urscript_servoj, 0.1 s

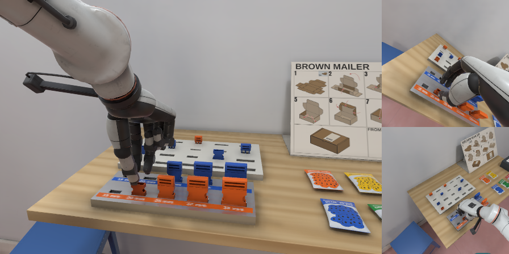R joints 32 -12 135 33 29 -65, 491 -173 72, 6 -1 -100, 99 -12 6, 22, tips 21 45 177, 34 88 178, 9 88 178, -14 58 85, -31 57 77. Torso joints 345. Base. Camera 3 -318 318, 95 7 -30, 7 -100 -1
servoj([0.5609, -0.2172, 2.3491, 0.5697, 0.5133, -1.1274])
rq_move(214)
set_thumb([0.021, 0.045, 0.177])
set_index([0.034, 0.088, 0.178])
set_middle([0.009, 0.088, 0.178])
set_ring([-0.014, 0.058, 0.085])
set_little([-0.031, 0.057, 0.077])
set_torso([0.345])
set_base([0.000, 0.000, 0.0000])

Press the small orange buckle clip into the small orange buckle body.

servoj([0.5100, -0.1769, 2.2501, 0.4386, 0.5409, -0.9697])
rq_move(213)
set_middle([0.009, 0.089, 0.178])
set_ring([-0.014, 0.058, 0.091])
set_little([-0.031, 0.057, 0.080])
